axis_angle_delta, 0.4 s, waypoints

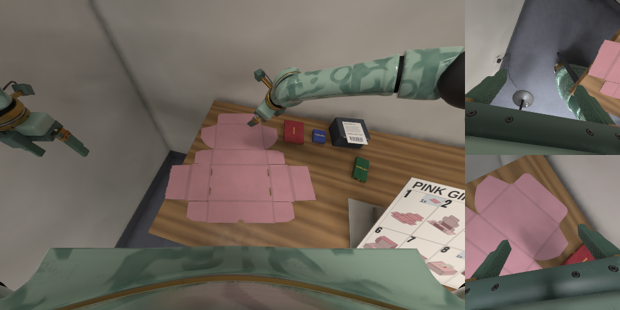R 590 -101 986, 50 20 -84, 74 -60 30, 110. L 371 459 1048, 0 0 -100, 0 -100 0, 110. Base. Head 0 57. Camera 112 0 1435, 54 0 -84, 0 -100 0

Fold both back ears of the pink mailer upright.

right position: -6.0 -8.0 -5.0; rotation: 0.02 0.55 -0.83 38.6
left position: 0.0 0.0 0.1
base: 0.0 0.0 0.0
head: 0.1 0.0
